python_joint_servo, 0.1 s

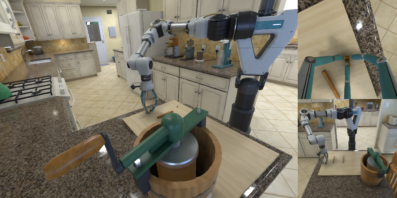R joints 75 109 -105 108 -95 61 -5, 237 -547 32, 0 1 -100, -100 -9 -1, 28, tips 0 -20 199, 17 10 199, -18 10 198. Torso joints 509. Base. Camera 950 -191 497, -81 -39 -43, -41 91 -6
arm.servo_j([1.313, 1.902, -1.831, 1.890, -1.650, 1.059, -0.092])
arm.gripper.move(0.028)
arm.move_thumb(0.000, -0.020, 0.199)
arm.move_index(0.017, 0.010, 0.199)
arm.move_middle(-0.018, 0.010, 0.198)
torso.move(0.509)
base.move(0.000, 0.000, 0.000)

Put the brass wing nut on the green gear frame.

arm.servo_j([1.307, 1.894, -1.842, 1.884, -1.655, 1.042, -0.089])
arm.gripper.move(0.034)
arm.move_thumb(0.000, -0.023, 0.200)
arm.move_index(0.020, 0.012, 0.199)
arm.move_middle(-0.021, 0.012, 0.199)
